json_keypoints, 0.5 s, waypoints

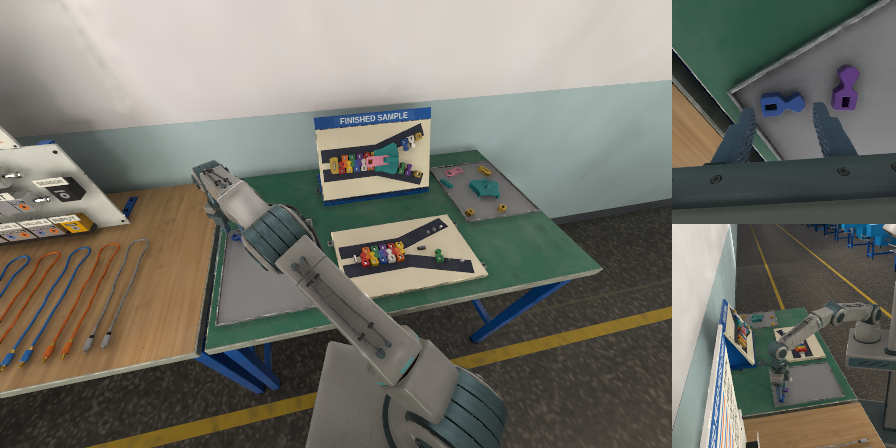R 435 597 47, -1 0 -100, -2 -100 0, 52. Base. Head 12 49. Camera 0 167 669, 65 14 -75, 21 -98 0
{"arm": {"points": [436.1, 597.1, 167.1, 435.8, 633.3, 47.1, 434.0, 561.0, 47.1]}, "base": [0.0, 0.0, 0.000], "head": [0.209, 0.850]}

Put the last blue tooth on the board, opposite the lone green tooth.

{"arm": {"points": [434.6, 597.4, 142.7, 435.0, 634.1, 22.9, 434.0, 561.7, 22.6]}}
